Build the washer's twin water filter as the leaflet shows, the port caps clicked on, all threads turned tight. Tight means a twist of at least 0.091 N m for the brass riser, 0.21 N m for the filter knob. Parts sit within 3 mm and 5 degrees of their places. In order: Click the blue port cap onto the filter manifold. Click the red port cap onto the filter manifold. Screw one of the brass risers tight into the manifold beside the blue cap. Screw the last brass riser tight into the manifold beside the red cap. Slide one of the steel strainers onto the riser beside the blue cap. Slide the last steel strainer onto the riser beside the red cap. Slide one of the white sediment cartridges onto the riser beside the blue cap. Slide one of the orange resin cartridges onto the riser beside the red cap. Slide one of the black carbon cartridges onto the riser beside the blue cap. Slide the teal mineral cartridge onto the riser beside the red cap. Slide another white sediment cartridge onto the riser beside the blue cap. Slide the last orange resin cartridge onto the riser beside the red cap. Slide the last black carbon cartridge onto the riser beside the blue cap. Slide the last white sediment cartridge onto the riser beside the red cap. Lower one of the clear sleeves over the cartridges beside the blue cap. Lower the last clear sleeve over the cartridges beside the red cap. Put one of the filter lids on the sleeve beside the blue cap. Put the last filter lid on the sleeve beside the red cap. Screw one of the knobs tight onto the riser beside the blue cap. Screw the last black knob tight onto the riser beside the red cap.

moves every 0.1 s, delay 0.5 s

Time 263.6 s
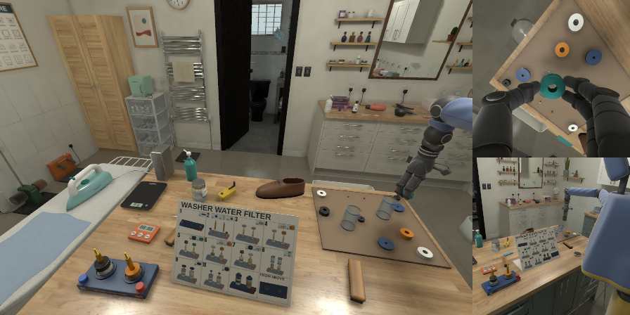C530 R673641424501600501415501448038t500470676i515531678m485531678e671541316

R435484491e490486512
R434486490e488487515
R434485490e486487517
R434484490e484487519
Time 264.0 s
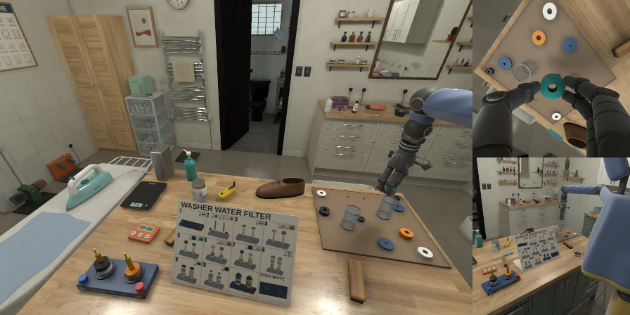C530 R647633420501600501415501448038t500470676i515531678m485531678e671533315

R434484491e482487521
R434485490e480485522
R434485490e478483522
R434485490e476486524
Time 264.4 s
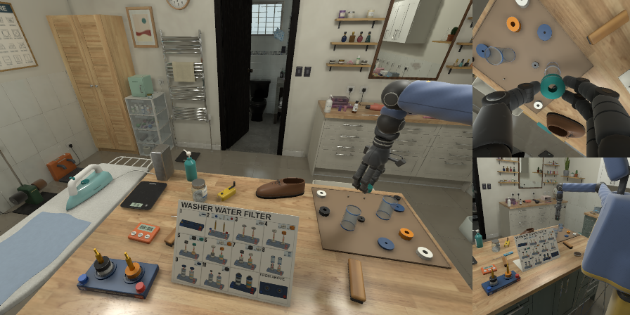C530 R616626416501600500415501448038t500470676i515531678m485531678e666527320

R434485490e472477523
R434485490e467470523
R434485489e466475523
R434486489e466482524
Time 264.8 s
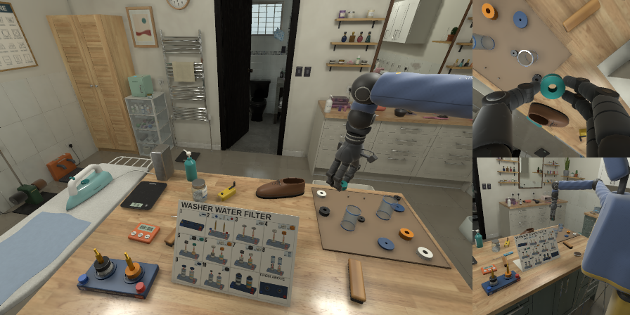C530 R592620412501600500415501448038t500470676i515531678m485531678e658519329

R434488488e466486524
R434488488e463487524
R435488488499501501500e461488524
R434488488e459488523
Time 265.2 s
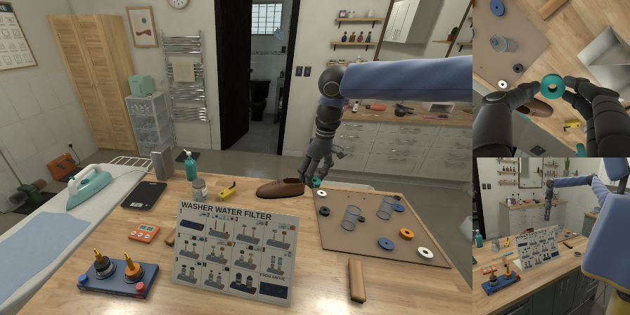C530 R564614408501600500415501448038t500470676i515531678m485531678e643507339

R434489487e457489522
R435491486e456492521
R436492486500500501500e455493519
R435492485e453493518
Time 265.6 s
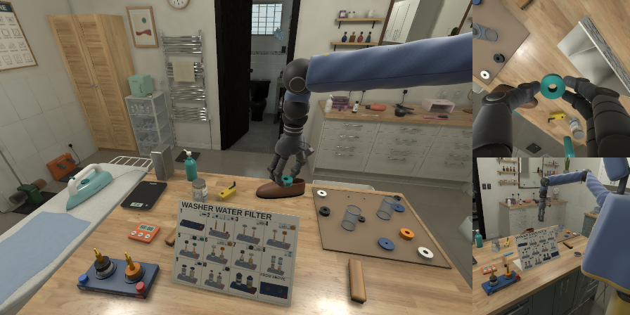C530 R536609403501600500414501448038t500470676i515531678m485531678e626500350

R435493484e452495517
R436495484e451496515
R436497483e449499514
R436498482e446491508
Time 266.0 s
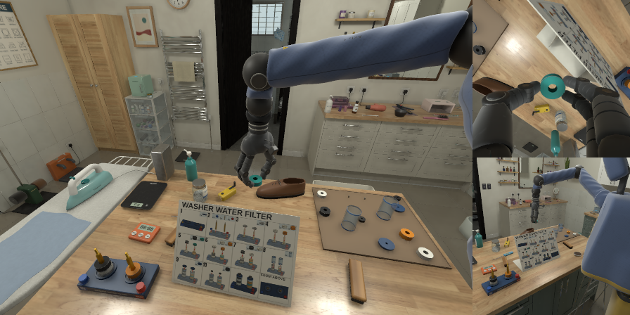C530 R508606398501600500414501449038t500470676i515531678m485531678e605494359

R437501480e443486503
R438504478e445493503
R440507477e448504506
R441512475e448510507
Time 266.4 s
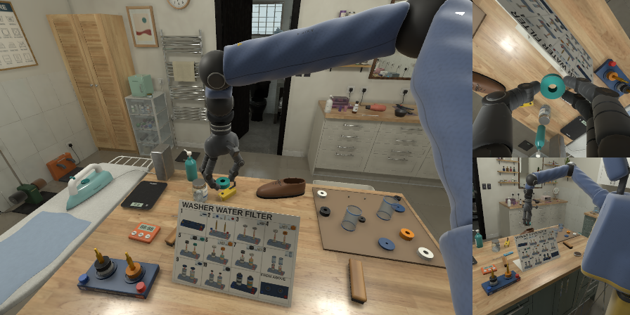C530 R480604391501600500414501449038t500470676i515531678m485531678e581491365

R444517473e449514506
R445521471500500501500e449517504
R446523471e449519503
R448525471e449521501
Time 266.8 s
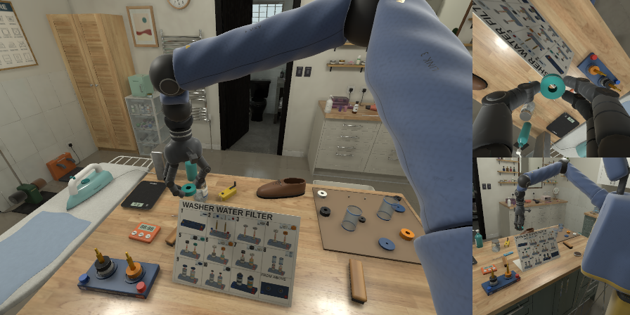C530 R453606382501600500414501449038t500470676i515531678m485531678e555487366

R450529472t500509498m500492498e450524500
R456536475e454528500
R468544481e464533503
R480546489e477535506
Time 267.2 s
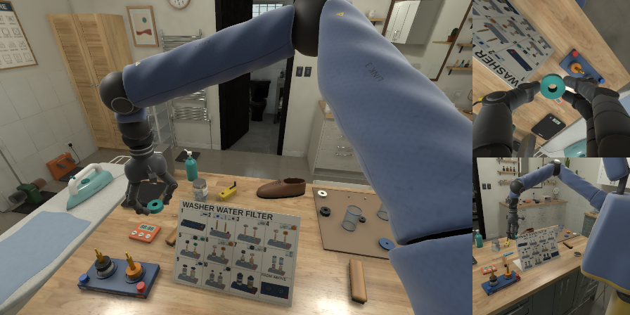C530 R429615370501600500414501449038t500470676i515531678m485531678e531493367

R493538495e490535509
R500526499e499529509
R501512499
hold
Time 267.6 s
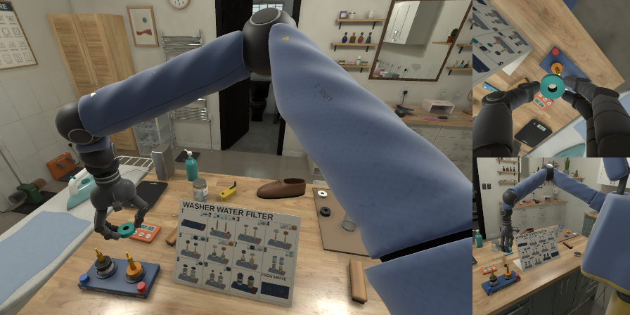C530 R411632360501600500414501449039t500469677i515530678m485531678e511504367

R500499499
hold
hold
hold
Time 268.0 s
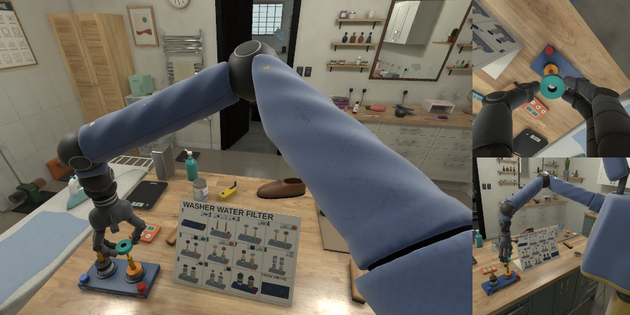C531 R408644359500600500414500449039t500469677i515530678m485530678e507515369

hold
hold
hold
hold
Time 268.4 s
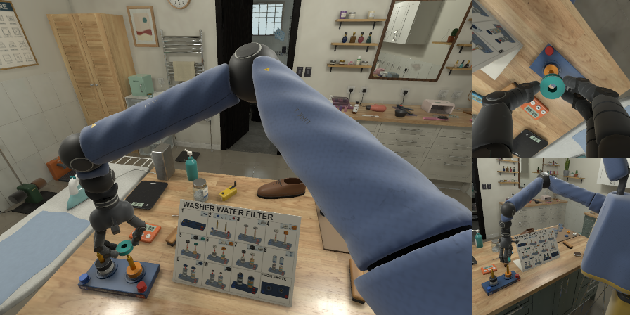C530 R409644359500600500414500449039t500469677i515530678m485530678e508515370

hold
R500500499
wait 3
R499508498
R499519498
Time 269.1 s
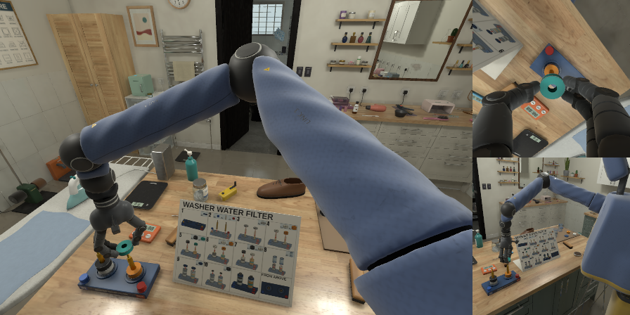C530 R409644359500600500414500449039t500469677i515530678m485530678e508515369

R499525499
R499527499
R499527498e493518502
R499527498
R499526498
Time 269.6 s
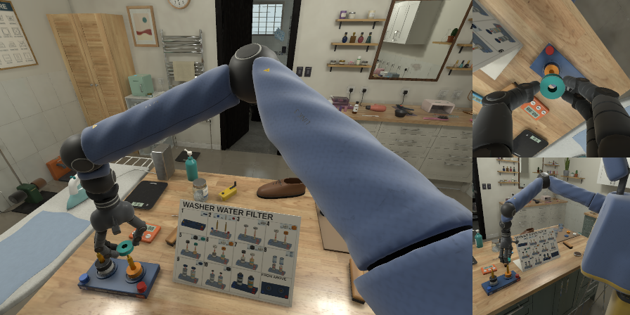C530 R409647359500600500414500449038t500469677i515530678m485530678e507518370

R500525498
R500518499
R500512499
R500506499
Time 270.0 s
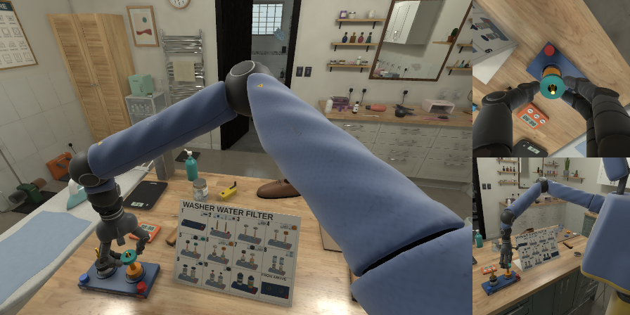C530 R409660359500600500414500449038t500469677i515530678m485530678e504526371

Rt500508498i500494499m500494499
Rt500503500i500498500m500498500
R499499499t500499500i500501500m500501500
Rt500498500i500502500m500502500
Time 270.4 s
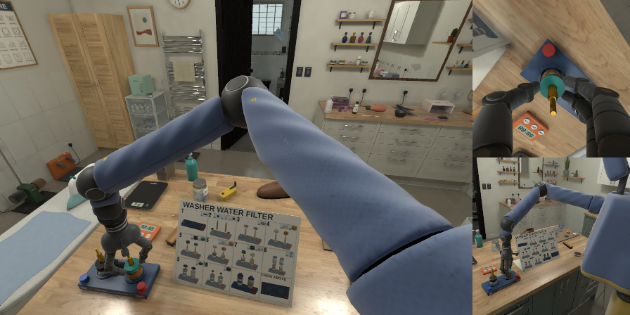C530 R409670359500600500414500449038t500469677i515530678m485530678e503533372

Rt500497500i500503500m500504500
R500499499t500496500i500504500m500504500
Rt500493500i500506500m500506500
Rm500504500
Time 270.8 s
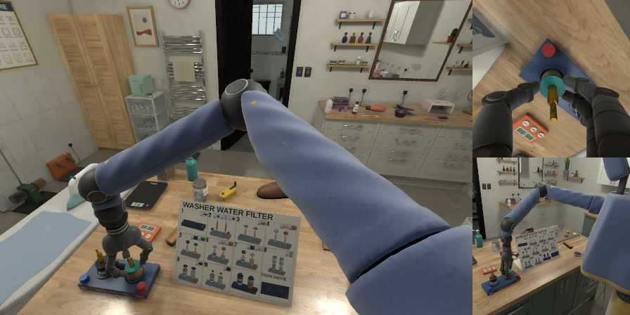C530 R409671359500600500414500449039t500468677i515531678m485531678e503533372

Rt500497500
R499496499
R499486499e501491499
R500473499e503482498
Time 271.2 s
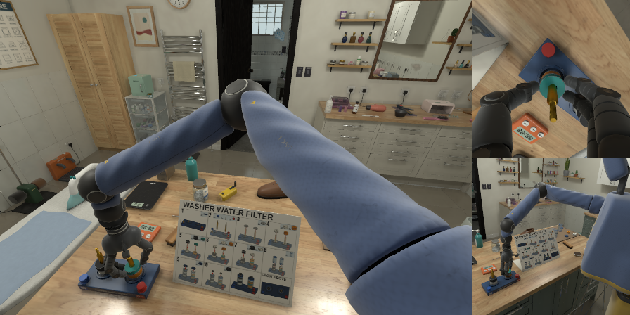C530 R409671359500600500414500449047t500465677i515534678m485535678e503533372

R501457499e507472497
R502446499e510467496
R505438501e515464496
R510437504500499500500e520461495
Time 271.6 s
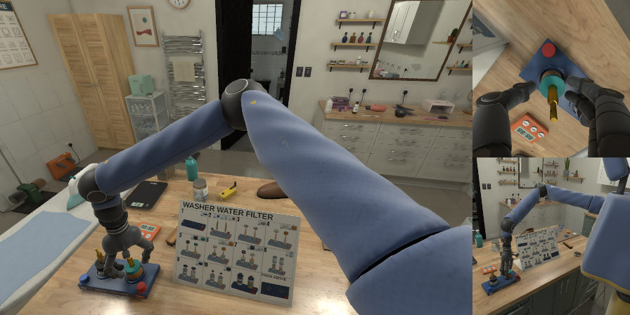C530 R409670359500600500414500449055t500460677i515538678m485538678e503531372

R516438509500497500500e525460495
R523441512499496499500e530463495
R531446517499496499500e536467496
R538452520500496499500e542470497
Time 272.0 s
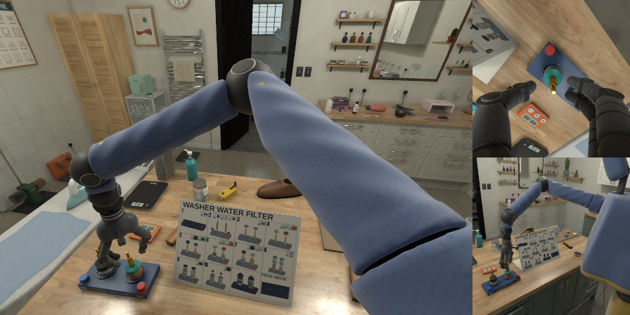C530 R409650359500600500414500449055t500460677i515538678m485538678e509516370

R544459523500496499500e546474497
R548467525500496499500e547480497
R551477528500496499500e550487498
R554484530500496499500e550492499
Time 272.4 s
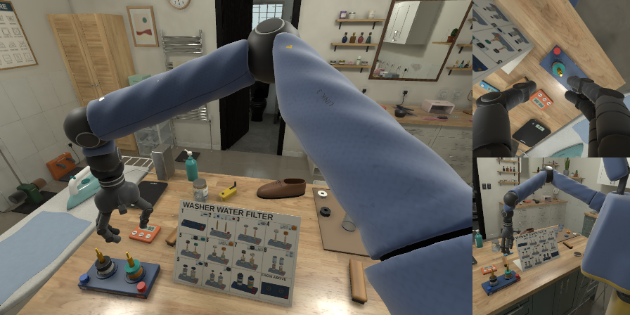C530 R418623364499600500416500445055t500460677i515538678m485538678e524499368

R555492530500495499500e549497499
R556497530500495499500e548500498
R556503529500495499500e546504498
R555506529500496499500e544505497
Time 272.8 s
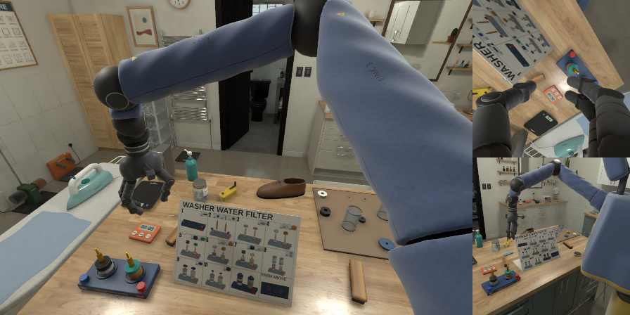C530 R441606377499600501421500439055t500460677i515538678m485538678e546489367

R555508529500496499500e543506496
R555509529501495499500e541508496
R555511529501495499500e538510496
R555513529500495499500e537511495
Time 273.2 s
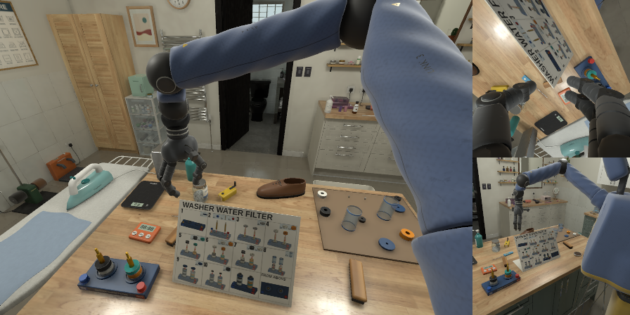C530 R463604389499600500425499434055t500460677i515538678m485538678e568488366

R555514529500495499500e534513495
R555514529501495499500e532513495
R554516528501495499500e530513495
R554517528501495499500e527514496
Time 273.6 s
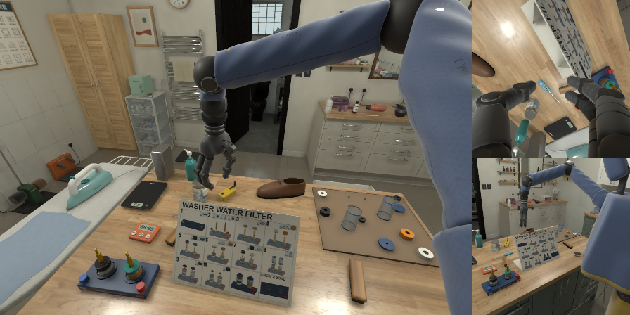C530 R487609403499600500430499429055t500460677i515538678m485538678e587491364

R554518528501495499500e524515496
R553518528501496500500e524519497
R553518528501496500500e526529500
R553518528501495499500
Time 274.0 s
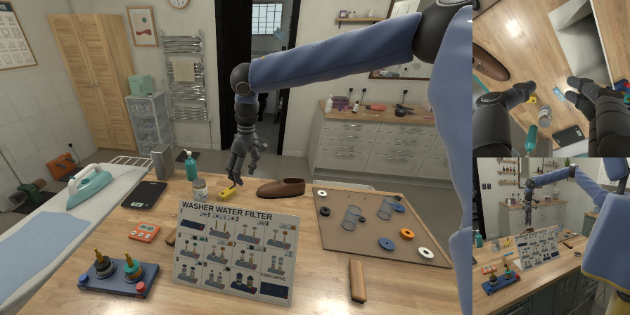C530 R512616417500600499436499423055t500460677i515538678m485538678e601496361

R553519528501495499500
R553519528501495499500e516525500
R553519528501496499500e515529501
R553519528501496499500e510524502
